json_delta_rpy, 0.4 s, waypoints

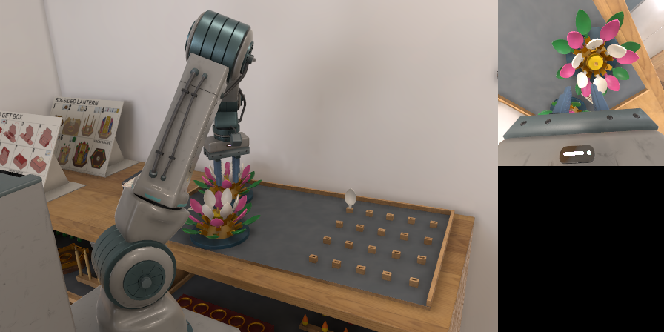R 528 131 150, 5 10 -99, -81 58 2, 36. Base. Camera -364 -496 568, 80 50 -33, 51 -86 -5

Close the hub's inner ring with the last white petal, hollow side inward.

{"arm": {"position": {"x": 95.2, "y": -122.9, "z": -15.2}, "rotation": {"roll": 6.1, "pitch": -5.3, "yaw": -24.5}}}
